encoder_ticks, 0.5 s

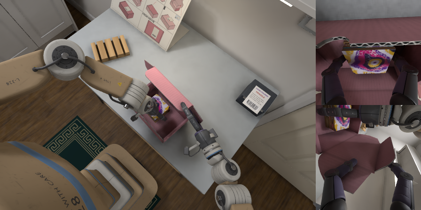R joints 68 41 -105 86 15 21 48, 502 -74 1028, 38 91 -16, -30 29 91, 69, tips 0 -36 146, 0 50 146. L joints 83 -6 -119 67 -54 -15 68, 475 50 858, 35 -4 -94, 10 99 0, 110, tips 0 64 146, 0 -63 146. Torso joints 572. Base. Camera 256 -121 1670, 27 20 -94, 67 -74 4
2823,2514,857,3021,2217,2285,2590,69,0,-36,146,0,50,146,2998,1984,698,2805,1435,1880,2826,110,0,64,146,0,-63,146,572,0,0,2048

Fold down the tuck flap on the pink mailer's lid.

2749,2464,895,2914,2212,2334,2679,6,0,-23,142,0,21,141,2991,1979,693,2794,1438,1884,2821,107,0,61,146,0,-63,147,571,0,0,2048
